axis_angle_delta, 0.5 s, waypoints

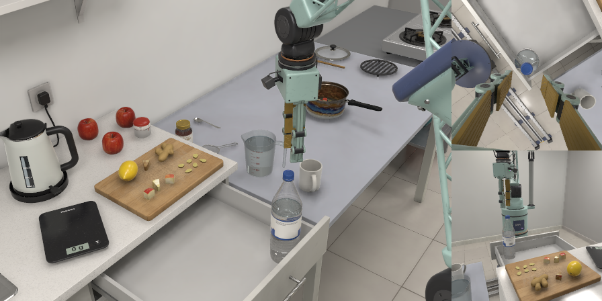R 578 -240 1167, -1 0 -100, 73 -68 0, 60. Camera -21 761 1928, 53 -64 -55, -78 -63 -2

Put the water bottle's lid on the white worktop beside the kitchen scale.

position: 0.4 0.7 -1.8; rotation: 0.00 -0.01 -1.00 26.7
